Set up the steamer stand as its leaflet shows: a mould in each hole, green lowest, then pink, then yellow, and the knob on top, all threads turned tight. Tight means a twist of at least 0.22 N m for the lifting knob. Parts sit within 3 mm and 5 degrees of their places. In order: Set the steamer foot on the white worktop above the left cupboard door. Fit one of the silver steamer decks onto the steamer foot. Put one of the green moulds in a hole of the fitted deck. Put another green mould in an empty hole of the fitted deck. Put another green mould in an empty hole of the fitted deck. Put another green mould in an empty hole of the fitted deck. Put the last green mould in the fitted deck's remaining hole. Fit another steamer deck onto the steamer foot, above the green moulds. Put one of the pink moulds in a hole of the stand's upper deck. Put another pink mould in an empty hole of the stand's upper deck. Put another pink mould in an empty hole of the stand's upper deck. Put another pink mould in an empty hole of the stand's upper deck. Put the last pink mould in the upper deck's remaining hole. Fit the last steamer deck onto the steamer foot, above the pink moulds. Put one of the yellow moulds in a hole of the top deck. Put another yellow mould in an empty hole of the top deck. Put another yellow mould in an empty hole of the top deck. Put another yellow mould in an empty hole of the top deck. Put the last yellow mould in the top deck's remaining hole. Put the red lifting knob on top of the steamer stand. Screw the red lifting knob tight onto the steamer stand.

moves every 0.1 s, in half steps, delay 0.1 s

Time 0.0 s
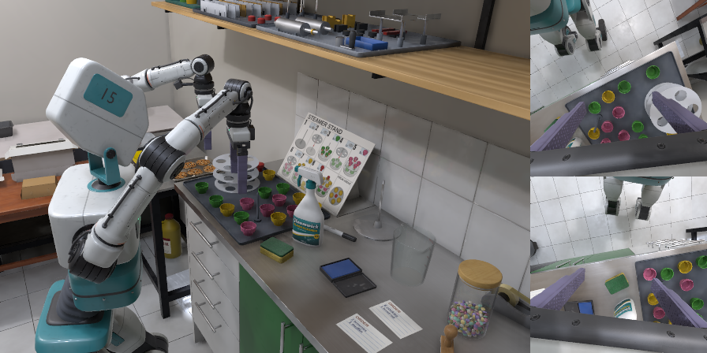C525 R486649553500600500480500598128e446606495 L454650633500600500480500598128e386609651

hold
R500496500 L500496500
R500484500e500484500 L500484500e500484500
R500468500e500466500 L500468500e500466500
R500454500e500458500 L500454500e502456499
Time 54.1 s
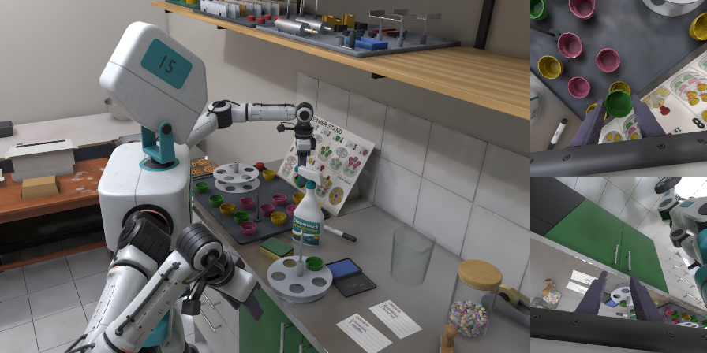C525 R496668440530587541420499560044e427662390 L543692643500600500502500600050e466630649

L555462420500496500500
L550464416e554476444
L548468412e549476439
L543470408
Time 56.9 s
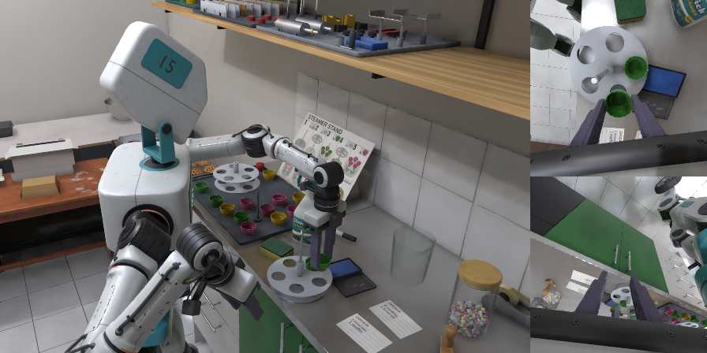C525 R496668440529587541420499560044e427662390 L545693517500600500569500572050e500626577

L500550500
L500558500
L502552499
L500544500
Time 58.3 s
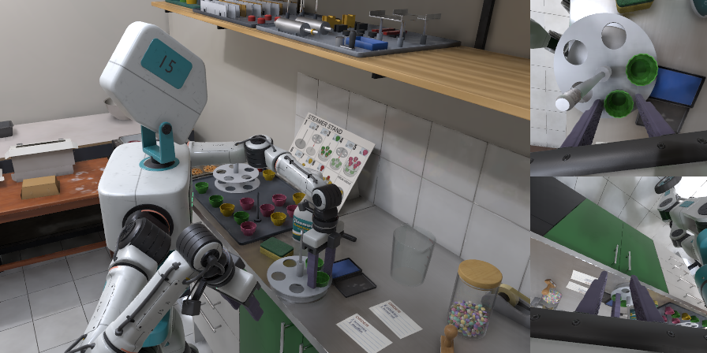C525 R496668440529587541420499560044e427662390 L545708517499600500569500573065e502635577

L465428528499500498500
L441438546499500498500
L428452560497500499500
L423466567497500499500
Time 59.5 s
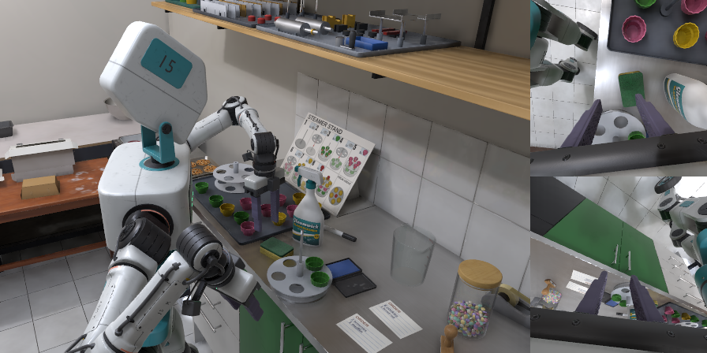C525 R496668440529586541420499560044e427662390 L506689560505600496569500572065e482620632

L445514596500500500500e409528584
L445516596500500500500e399534578
L445516596500500500500e388540570
L445514596500500500500e376546561
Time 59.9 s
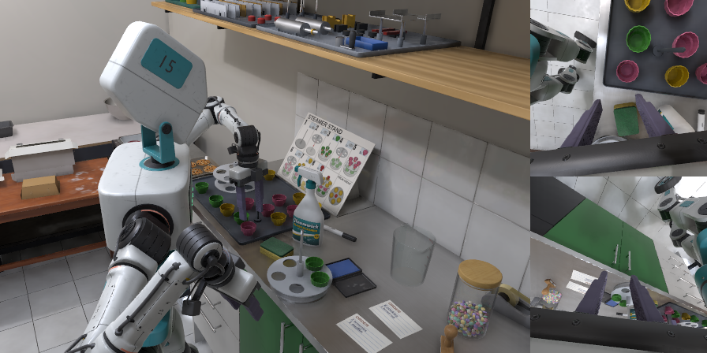C525 R496668440529586541420499560044e427662390 L494692581506600494569500572065e461626651

L445514596500500500500e366552547
L448516597500500500500
L448516597500500500500
L446514598500500500500
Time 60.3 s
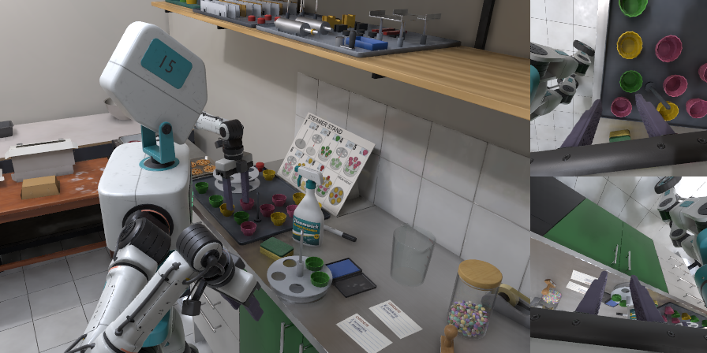C525 R496668440529586541420499560044e427662390 L482695602508599492569500572065e431638662

L446514598499500498500
L446514598e375558467
L444514599502500499500e390556457
L447516595500500500500e407542455
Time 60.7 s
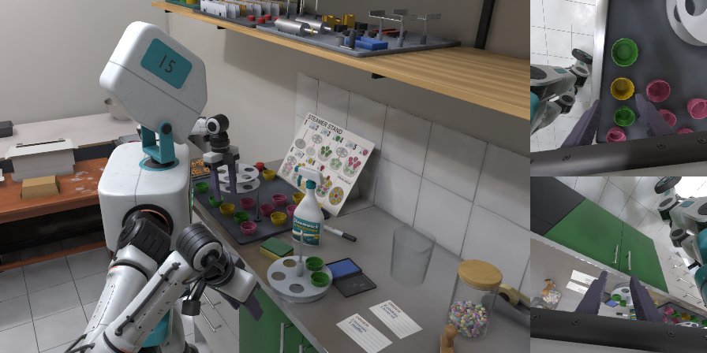C525 R496668440529586541420499560044e427662390 L471698623509599491569500572065e401651658

L453514580500500500500e428512459
L464510563e443490470
L480504538e471486484
Le494492497
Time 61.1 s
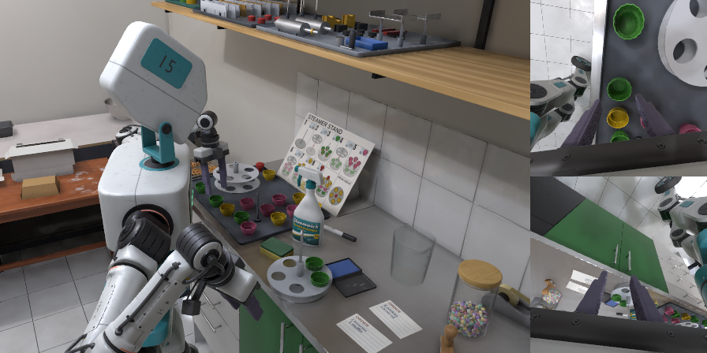C525 R496668440530586541420499560044e427662390 L462700638510599490569500572065e383655649

hold
hold
L499524503
L499548503
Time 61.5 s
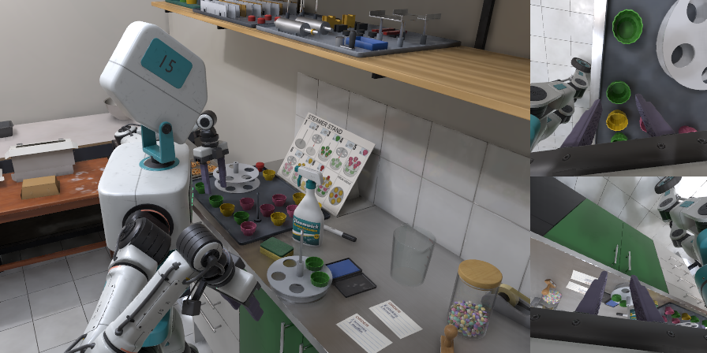C525 R496668440529587541420499560044e427662390 L461701639510599491569500572065e383654649

L501552502
L501542502500500500481
L500526500
L500510500e494510497
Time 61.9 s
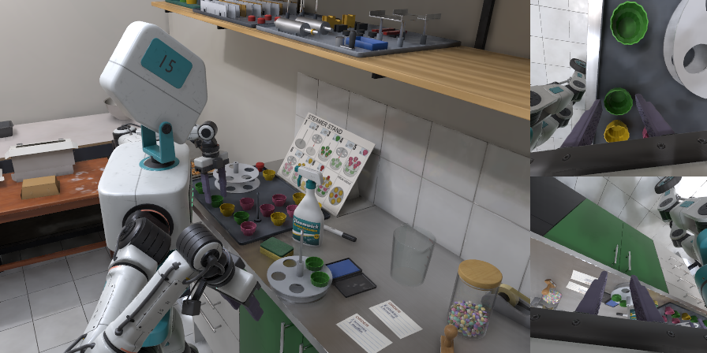C525 R496668440529587541420499560044e427662390 L461711639509599490569501572065e381653648

Le499510498
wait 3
L500502500500500500492
hold
hold
L501472497
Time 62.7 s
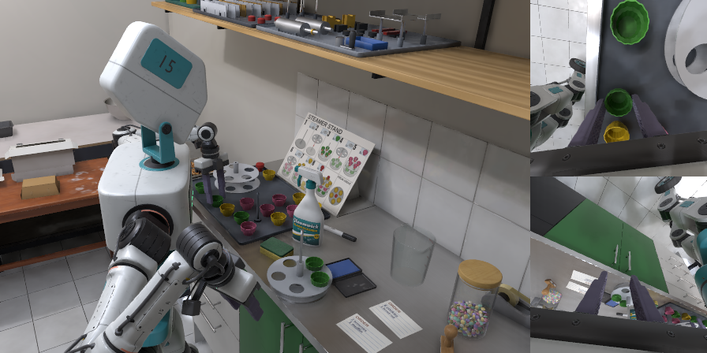C525 R496668440530586541420499560044e427662390 L461712639510599490569500572052e380654647

L506442490500500500504
L524438464500500500500
L541448437
L549462423e581482545
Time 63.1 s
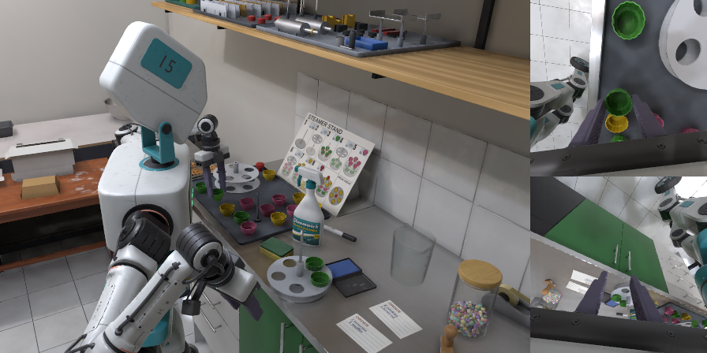C525 R496668440530586541420499560044e427662390 L464702636510599490569500572051e384653650

L554476416e596478543
L555482413
L555482413
L555484413
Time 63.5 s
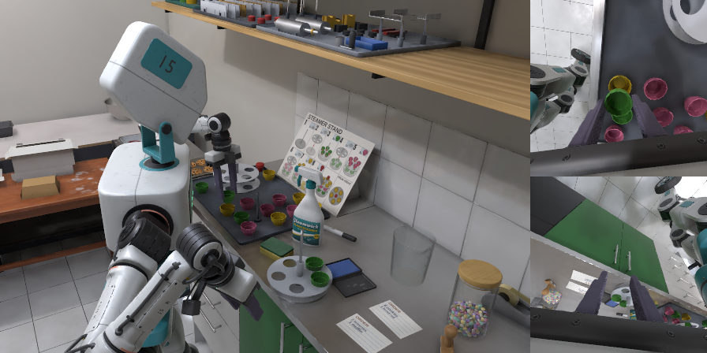C525 R496668441529587540420499560044e427662390 L475696618509599491569500572052e405647660

L557486412
L557488412
L557492412e623460483
L557494412
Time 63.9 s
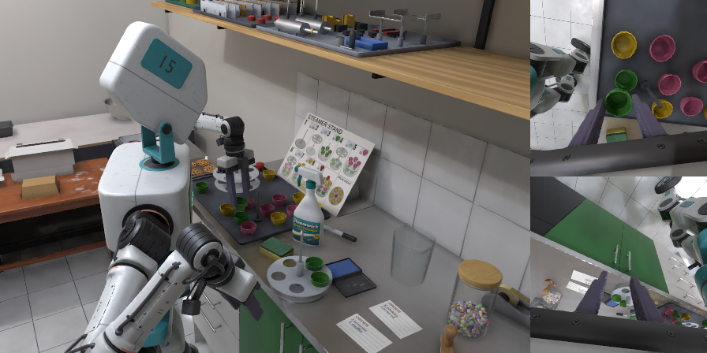C525 R496668440530587540420499560044e427662390 L487693599509599491569500572052e434638662

L557494412
L557498412
L557500412
L558500414e591478437
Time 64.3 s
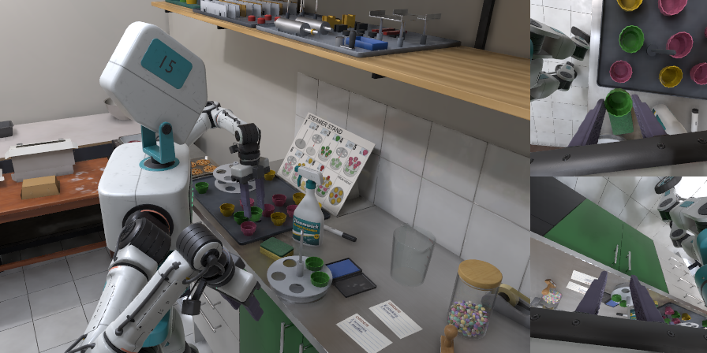C525 R496668440530587540420499560044e427662390 L499692579509599491569500572052e461631652

L558500414
L558500414
L557502412
L558502414
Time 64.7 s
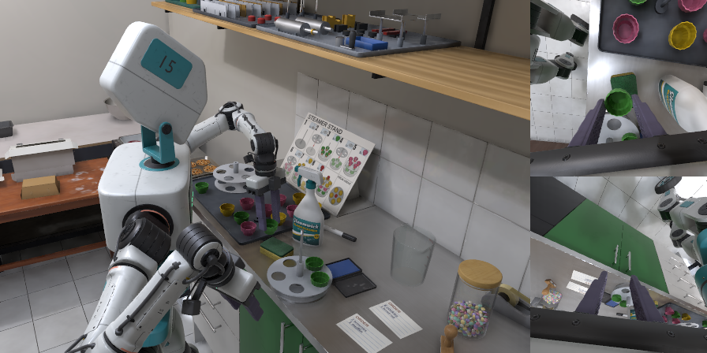C525 R496668440530587540420500560044e427662390 L512692560509599491569500572052e480627637

L557502417e551490422
L549502430e539496433
L538500448e527500449
L521500472
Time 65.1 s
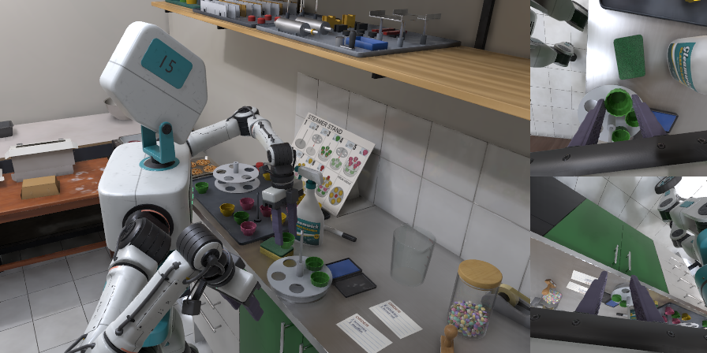C525 R496668440530587540420499560044e427662390 L523692542509599491569500572052e492626619

hold
L503500501
hold
L501504502
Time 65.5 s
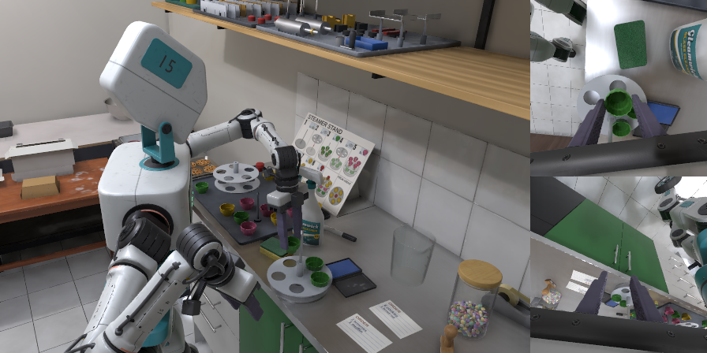C525 R496668441529587541420499560044e427662390 L526692538510599490569500572052e494626615

L500524500
L500546500
L501556502
L499554503
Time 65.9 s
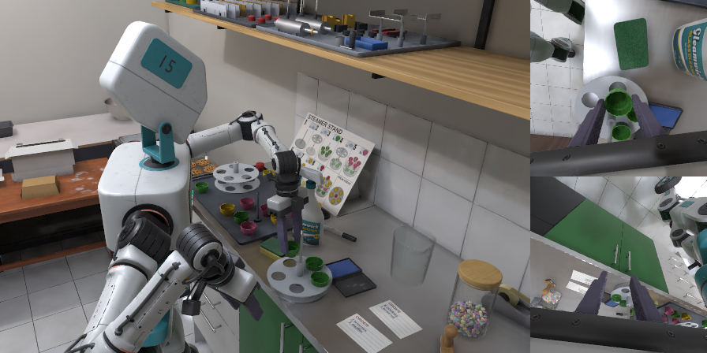C525 R496668440529587541420499560044e427662390 L526698538510599491569500572052e495629615

L498544501
L500534500500500500514
L500518500
hold
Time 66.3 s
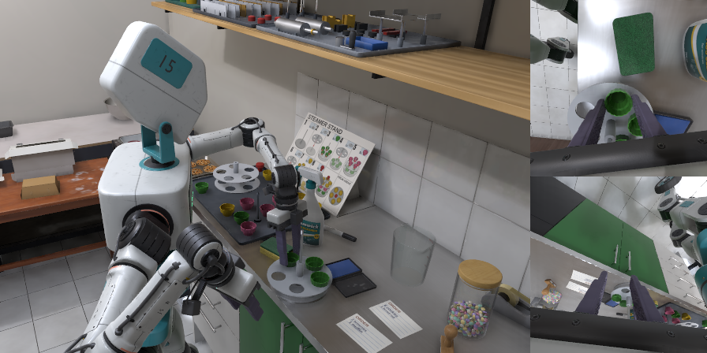C525 R496668440530587541420499560044e427662390 L526708538510599491569500572052e495634616

hold
hold
hold
hold
hold
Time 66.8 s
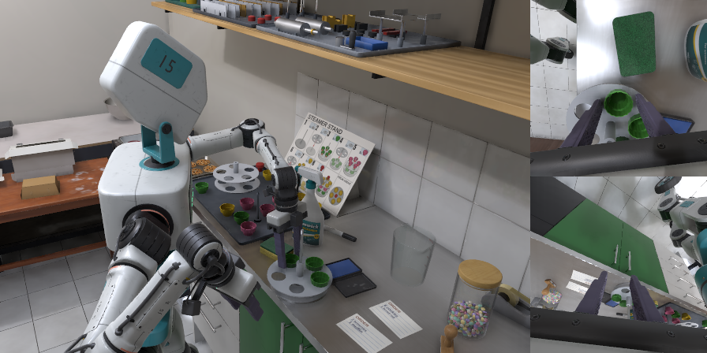C525 R496668440529587541420499560044e427662390 L525708538510599491569500572066e495634616

L495472507500502500500e493480508
L486448521500504500500e485468522
L469460551503512501500e471476548
L449486578505518504500
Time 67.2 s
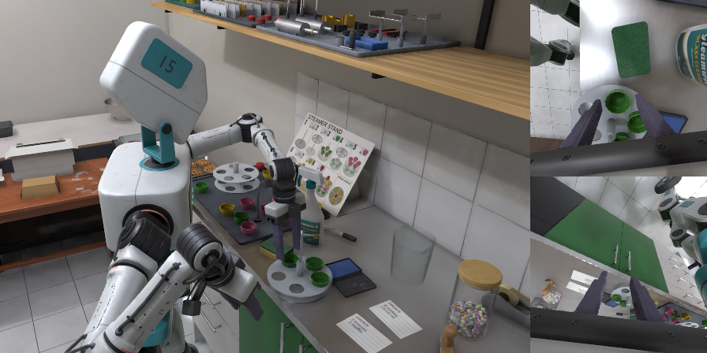C525 R496668440529586541420499560044e427662390 L523701542510599490571500570066e494631618

L442500591505520504500
L440500591505522504500
L440500591506522506500
L440500591506522506500
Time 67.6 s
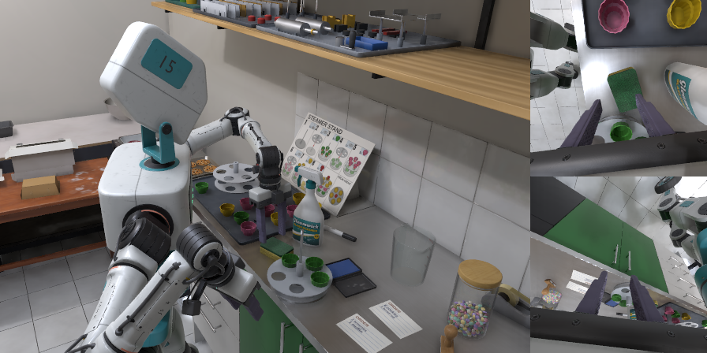C525 R496668441529586541420499560044e427662390 L511701561506600492581500558066e483631635

L442500591506522503500e423506567
L443500592506522503500e415506562
L441500593506520503500e406510558
L441502593507520505500
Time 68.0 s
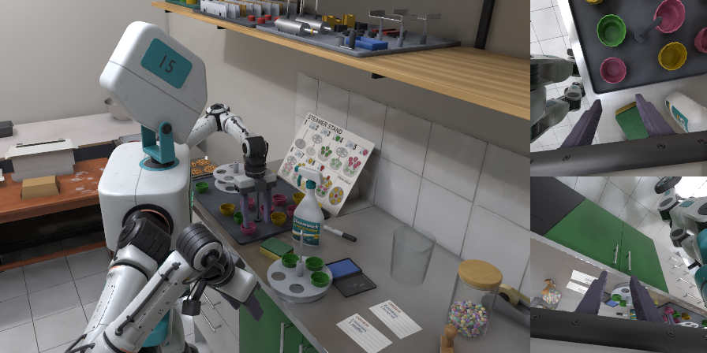C525 R496668440529586541420499560044e427662390 L498701581503600495590500544066e465633650

L441502593507522505500
L441500593506522503500
L441500593508522502500
L441500593508522502500
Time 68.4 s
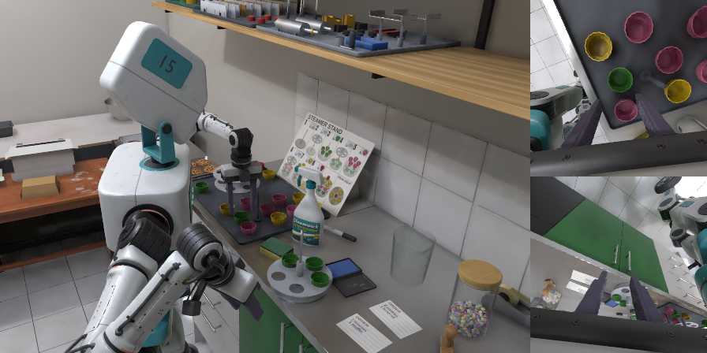C525 R496668440529586541420499560044e427662390 L485701602500600499596500529066e441638660

L443500592508522502500
L443500592508520502500
L441500593506520503500
L442500595507522501500e391538471
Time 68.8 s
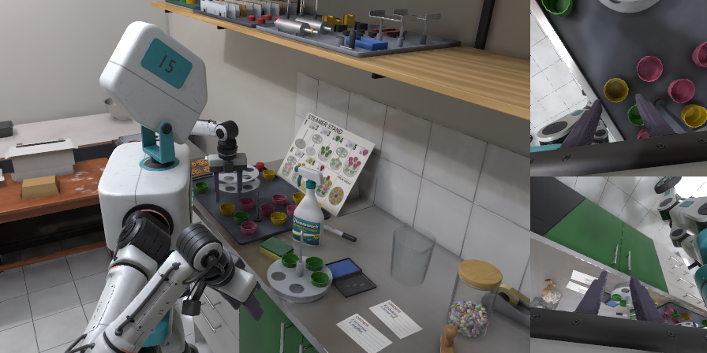C525 R496668440529586541420499560044e427662390 L472701622500600503599500513066e415644662

L444500594507522501500
L443500592507520501500e405516458
L442500595508520502500e410486456
L442500595508522502500e415470453
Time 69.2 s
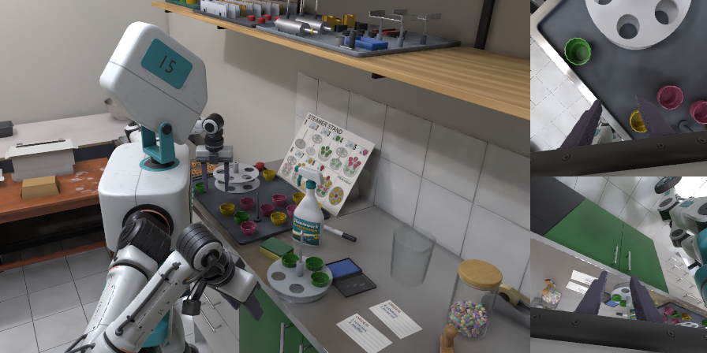C525 R496668441529586541420499560044e427662390 L460701642501600507600500497066e391651654

L444498594509522500500e430478451
L447498590508520498500e444496455
L453500578506518499500e460502465
L464498560504514500500e473506476
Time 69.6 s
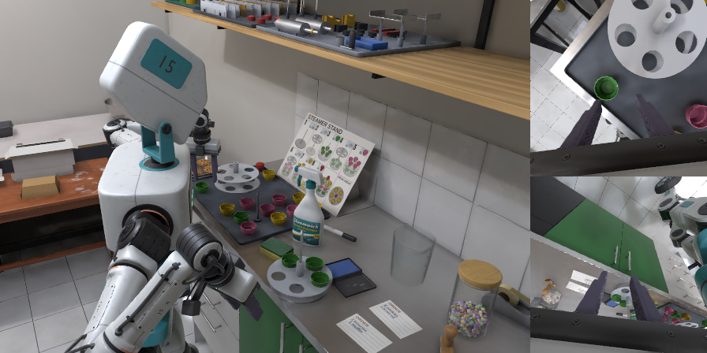C525 R496668440529587541420499560044e427662390 L448701662502599512598500481066e374647644

L481498533
L494500510503502501500
hold
hold
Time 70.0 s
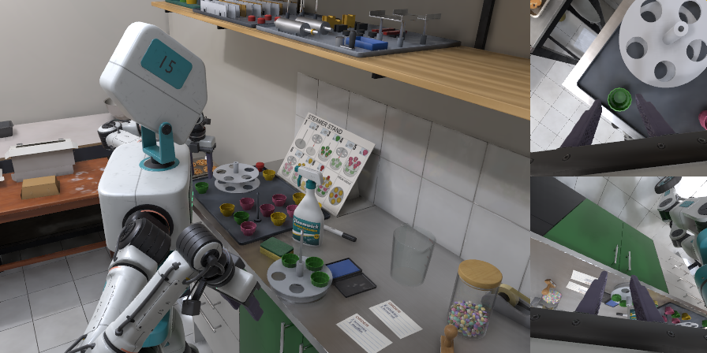C525 R496668440529587541420499560044e427662390 L444700668503599513597500476066e371648640

hold
L501524497
L501548497
L499552498
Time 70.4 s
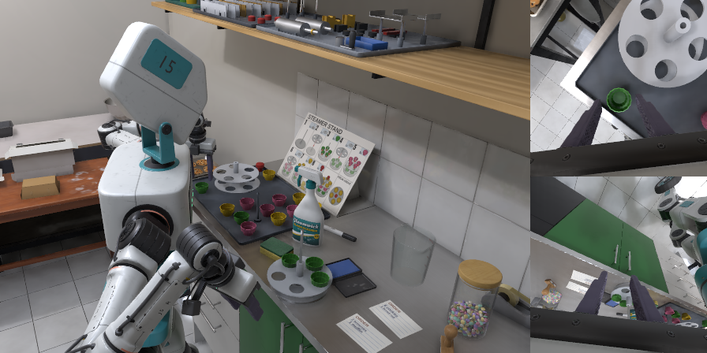C525 R496668440529587541420499560044e427662390 L444704667503599513597500476066e371647640

L500542500500500500480
L500526500
L500510500
hold
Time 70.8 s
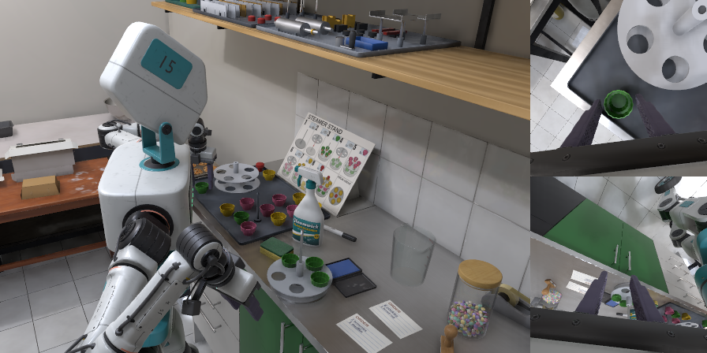C525 R496668440529587541420499560044e427662390 L445712667503599513597501476066e370647640

L500500500
hold
hold
hold
L500500500500500500493
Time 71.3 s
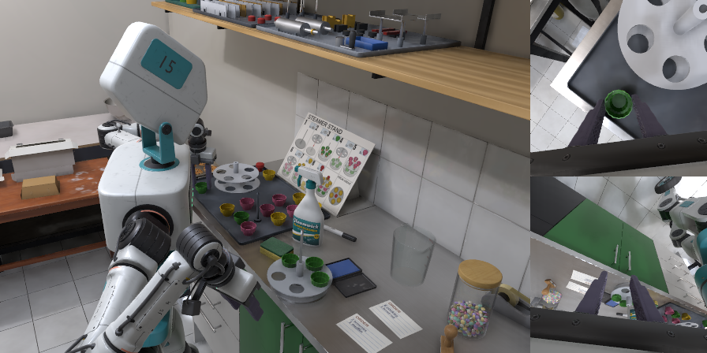C525 R496668440529587541420499560044e427662390 L444712667503599513597501476051e370647639

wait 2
L505470493e505506504
L515444481e507504510
L534446454500504500500e521498523
L552462428500506500500e541494537
